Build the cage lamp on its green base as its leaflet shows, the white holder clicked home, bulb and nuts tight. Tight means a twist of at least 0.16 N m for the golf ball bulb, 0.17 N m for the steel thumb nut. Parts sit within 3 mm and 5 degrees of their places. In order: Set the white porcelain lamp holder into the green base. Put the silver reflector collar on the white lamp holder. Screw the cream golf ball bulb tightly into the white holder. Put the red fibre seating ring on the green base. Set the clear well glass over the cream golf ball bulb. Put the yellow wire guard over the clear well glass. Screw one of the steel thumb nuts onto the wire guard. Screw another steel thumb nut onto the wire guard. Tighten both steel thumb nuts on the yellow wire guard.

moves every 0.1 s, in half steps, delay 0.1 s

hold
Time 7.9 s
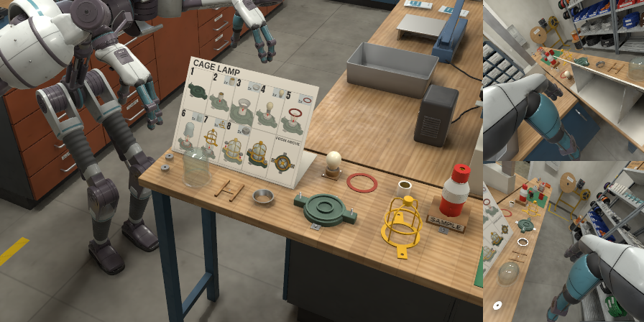C537 R431687545500600500570500429119t521486652i530630654m506630655e313684539 L503699652499600500430499571119t522514652i530370654m506370654e520692770

hold
Li501500500m501500500
Li503500500m502500500
Li503500500m503500500
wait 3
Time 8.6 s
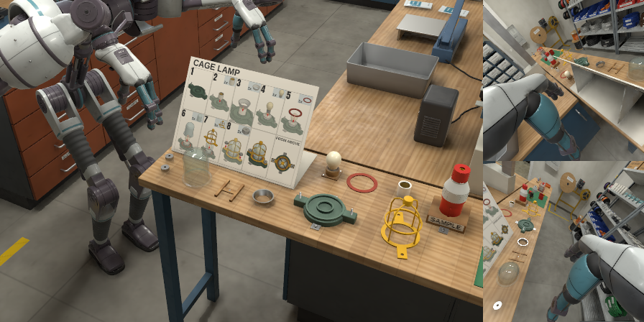C537 R431687545500600500570500429119t521486652i530630654m506630655e313684539 L503699652499600500430499571119t522514652i534371654m509370654e520692770

Li501500500
hold
hold
Ri501500500m501500500
Ri503500500m502500500
Rm503500500
Ri503501500
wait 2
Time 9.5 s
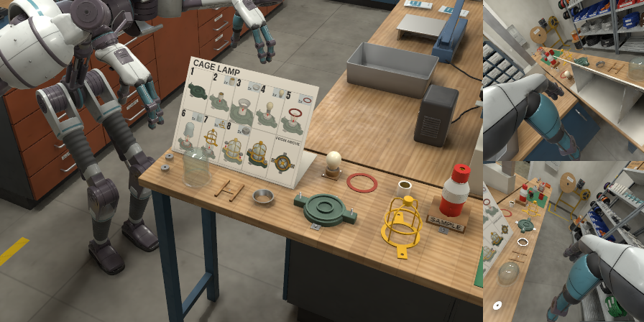C537 R431687545500600500570500429119t521486652i534630653m509630655e313684539 L503699652499600500430499571119t522514652i534371654m509370654e520692770

hold
L500498500
L500488500
L500474500
L500450500
L500432500
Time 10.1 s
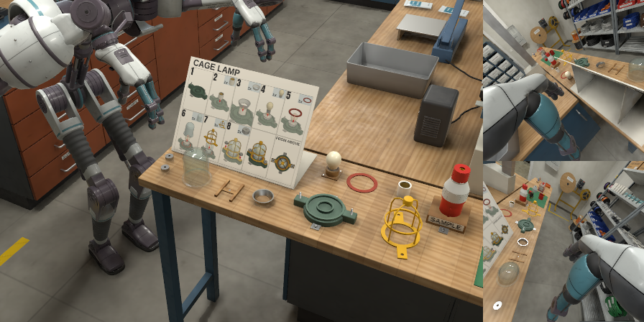C537 R431687545500600500570500429119t521486652i534630654m509630655e313684539 L503697652499600500430499571119t522514652i534371654m509370654e520691769

L500420500
L498424499e509466467
L498438499e504458482
L500458500e499460496
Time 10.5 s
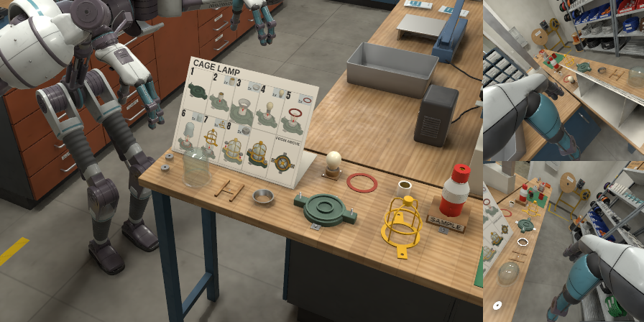C537 R431687545500600500570500429119t521486652i534630654m509630655e313684539 L503682652499600500430499571119t522514652i534371654m509370654e522686762

L502480501e499478504
hold
L500500500
hold
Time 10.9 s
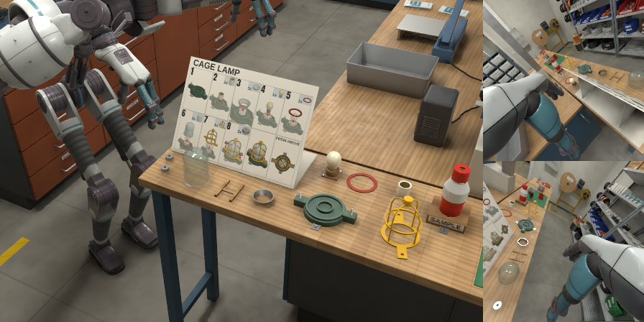C537 R431687545500600500570500429119t521486652i534630654m509630655e313684539 L503677652499600501430499571119t522514652i534371654m509370654e522681762

hold
hold
B500498501
B501496502
B501494504
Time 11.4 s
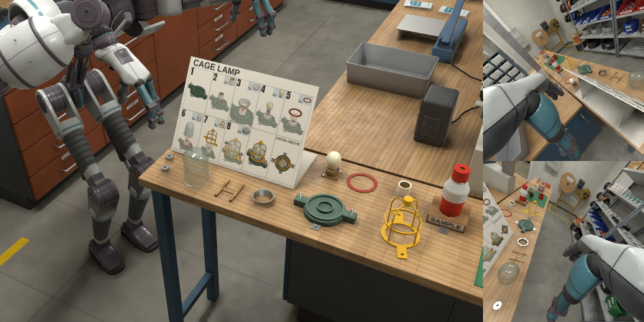C537 R431687545500600500570500429119t521486652i534630654m509630655e313684538 L503677652499600500430499571119t522514652i534371654m509370654e522681762

B501493505
B501491507
B502489508
B503487509
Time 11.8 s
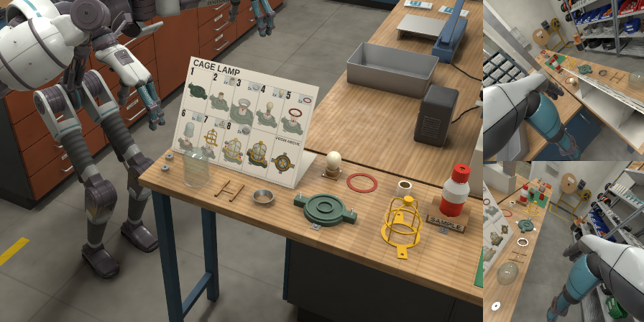C537 R432687543500600500571500430119t521486652i534630654m509630655e314684536 L502677652499600500429499570119t522514652i534371654m509370654e519681762

B503485510
B503483511
B503481513
B503479514
